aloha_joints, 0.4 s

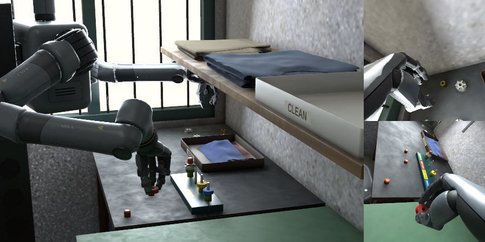R joints -67 25 51 119 -79 78 96, 140 -458 136, 0 -2 -100, 81 59 -1, 19, tips 17 28 123, 25 62 124, 6 64 124, -14 43 56. L joints 46 38 -45 79 23 -63 56, 744 202 141, 13 2 -99, -98 -15 -13, 35, tips 17 -21 124, 26 -73 125, 6 -72 125, -13 -40 66. Torso joints 629. Base. Camera -443 -1588 633, 49 83 -26, 86 -51 -1
[0.809, 0.658, -0.793, 1.375, 0.398, -1.091, 0.970, 0.37, 0.017, -0.021, 0.124, 0.026, -0.073, 0.125, 0.006, -0.072, 0.125, -0.013, -0.040, 0.066, -1.172, 0.431, 0.891, 2.072, -1.384, 1.358, 1.670, 0.19, 0.017, 0.028, 0.123, 0.025, 0.062, 0.124, 0.006, 0.064, 0.124, -0.014, 0.043, 0.056, 0.629, 0.000, 0.000, 0.000]

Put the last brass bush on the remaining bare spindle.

[0.812, 0.660, -0.788, 1.381, 0.402, -1.101, 0.966, 0.37, 0.017, -0.021, 0.123, 0.026, -0.073, 0.125, 0.006, -0.073, 0.125, -0.013, -0.040, 0.066, -1.173, 0.438, 1.001, 2.118, -1.336, 1.438, 1.741, 0.04, 0.018, 0.047, 0.118, 0.024, 0.053, 0.121, 0.006, 0.054, 0.120, -0.013, 0.043, 0.056, 0.588, 0.000, 0.000, 0.000]
